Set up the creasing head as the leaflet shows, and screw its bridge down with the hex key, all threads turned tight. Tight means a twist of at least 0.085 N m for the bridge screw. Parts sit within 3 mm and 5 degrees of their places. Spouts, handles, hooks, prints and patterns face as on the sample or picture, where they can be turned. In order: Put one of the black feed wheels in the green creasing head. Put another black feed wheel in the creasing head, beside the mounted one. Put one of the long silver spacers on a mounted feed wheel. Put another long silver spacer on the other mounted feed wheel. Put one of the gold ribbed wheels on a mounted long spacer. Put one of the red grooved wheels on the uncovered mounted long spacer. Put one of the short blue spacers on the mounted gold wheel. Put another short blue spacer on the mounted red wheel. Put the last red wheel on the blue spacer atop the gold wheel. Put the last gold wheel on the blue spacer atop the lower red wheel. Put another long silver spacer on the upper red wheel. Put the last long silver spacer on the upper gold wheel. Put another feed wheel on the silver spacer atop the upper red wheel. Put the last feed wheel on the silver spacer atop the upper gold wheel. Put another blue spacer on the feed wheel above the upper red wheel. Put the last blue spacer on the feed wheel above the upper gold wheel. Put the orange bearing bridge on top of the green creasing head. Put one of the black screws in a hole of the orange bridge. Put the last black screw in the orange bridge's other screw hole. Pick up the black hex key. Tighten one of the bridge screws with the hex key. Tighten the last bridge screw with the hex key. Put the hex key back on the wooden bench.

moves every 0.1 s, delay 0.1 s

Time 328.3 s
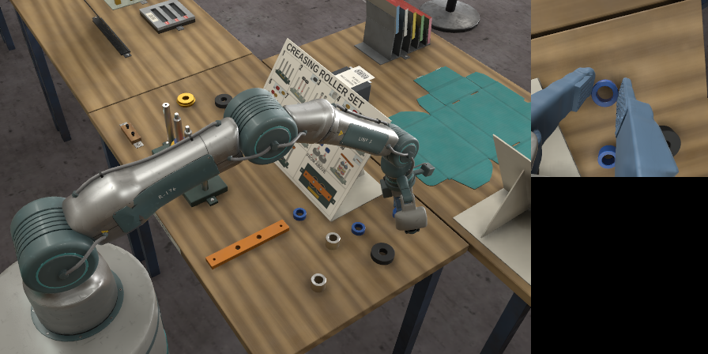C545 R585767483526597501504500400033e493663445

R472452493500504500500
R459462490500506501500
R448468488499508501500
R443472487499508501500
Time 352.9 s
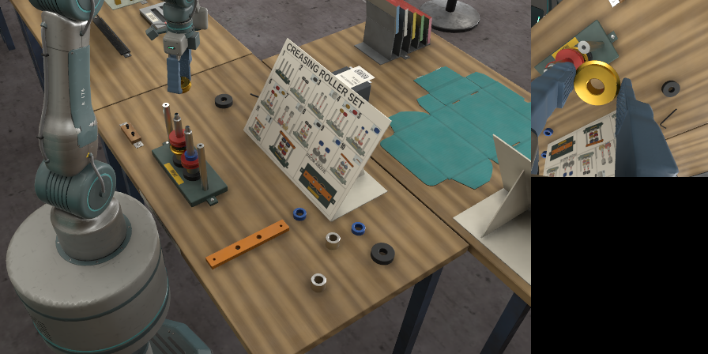C545 R444722560497600499532502595055e409618486

R518497443497533499500
R519502442497533499500
R517508446497530499500
R514510455497525500500
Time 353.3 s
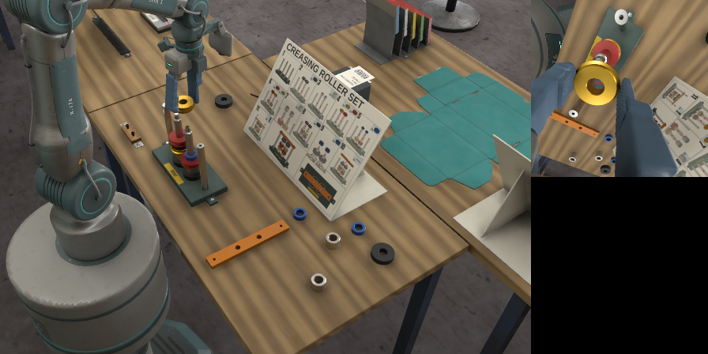C545 R451723536496600499573504568055e405615471

R508506474498515500500
R503501490
hold
hold
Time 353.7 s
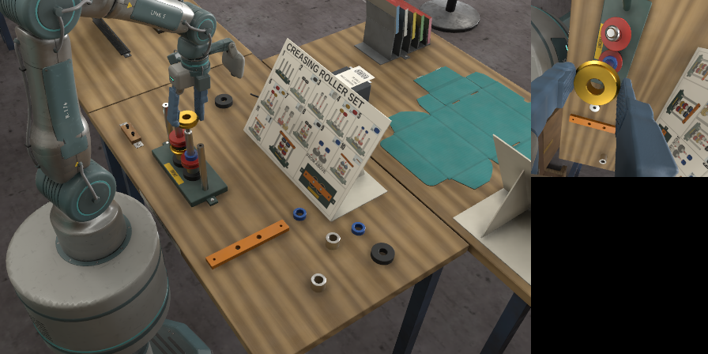C545 R455726527495600498584505554055e403614467

hold
hold
hold
R499498500
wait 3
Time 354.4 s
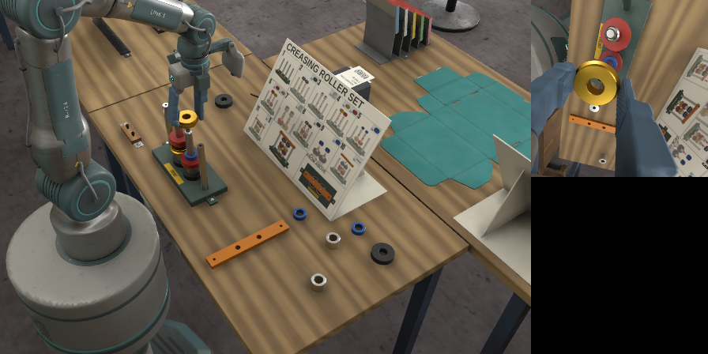C545 R454726527496600497584505554055e403614467

R500506499
R499513498
R499519498
R499521498
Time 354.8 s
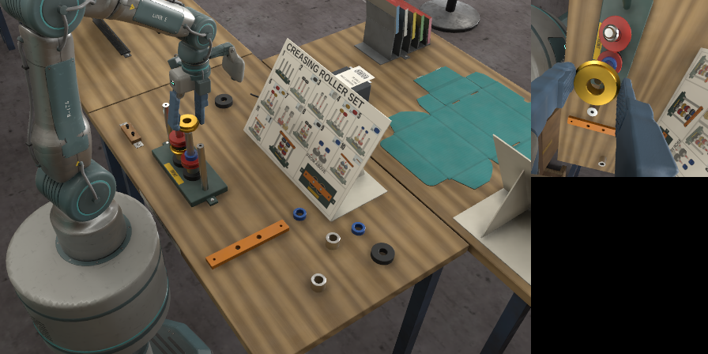C545 R454730527495600497584505554055e405614468

R499526499
R499531499
R499532499
R499529499
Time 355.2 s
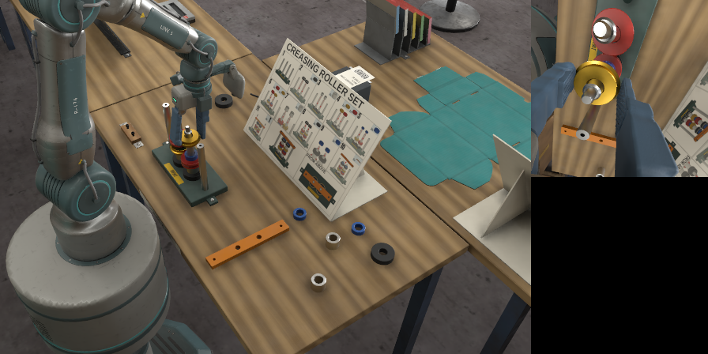C545 R454743527495600497584505554055e410616474

R499520499
R499511499
R499504499
R499502499500500500510
